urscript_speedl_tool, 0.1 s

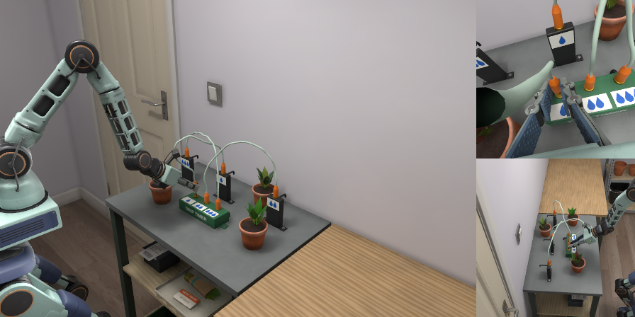R -171 727 1314, 53 64 56, 73 -1 -69, 16. Camera 827, 0 42 91, 100 0 0

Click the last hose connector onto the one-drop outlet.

speedl(in_tool([-0.013, 0.008, 0.019, 0.08, 0.04, 0.10]), a=5)
rq_move(255)
